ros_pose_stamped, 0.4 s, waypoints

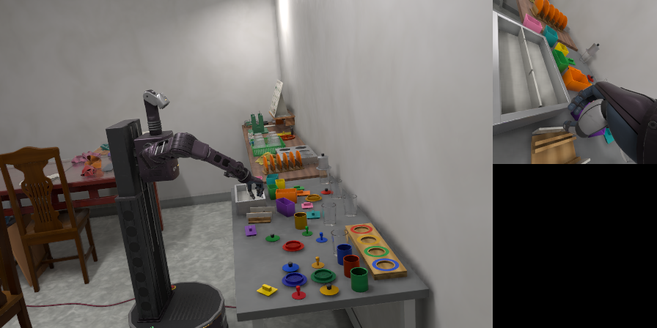R 523 -145 97, 8 6 -100, 66 74 10, 19, tips 13 24 104, 20 55 105, 5 55 105, -8 34 56, -18 33 50. Base. Camera 768 -2028 752, -14 96 -25, 99 11 -11
pose: {position: {x: 0.5229, y: -0.1452, z: 0.0972}, orientation: {x: 0.355, y: 0.934, z: 0.042, w: 0.025}}
gripper: {position: 0.0188}
thumb: {thumb_x: 0.0127, thumb_y: 0.0237, thumb_z: 0.1044}
index: {index_x: 0.0200, index_y: 0.0550, index_z: 0.1053}
middle: {middle_x: 0.0053, middle_y: 0.0550, middle_z: 0.1053}
ring: {ring_x: -0.0081, ring_y: 0.0336, ring_z: 0.0556}
little: {little_x: -0.0179, little_y: 0.0331, little_z: 0.0500}
base: {forward: 0.0000, left: 0.0000, turn_left: 0.000}

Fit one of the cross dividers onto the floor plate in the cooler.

pose: {position: {x: 0.5441, y: -0.2003, z: 0.0822}, orientation: {x: 0.114, y: 0.993, z: 0.040, w: 0.008}}
gripper: {position: 0.0186}
thumb: {thumb_x: 0.0127, thumb_y: 0.0238, thumb_z: 0.1044}
index: {index_x: 0.0206, index_y: 0.0544, index_z: 0.1049}
middle: {middle_x: 0.0053, middle_y: 0.0559, middle_z: 0.1055}
ring: {ring_x: -0.0081, ring_y: 0.0336, ring_z: 0.0552}
little: {little_x: -0.0174, little_y: 0.0332, little_z: 0.0496}
base: {forward: 0.0002, left: 0.0000, turn_left: 0.000}
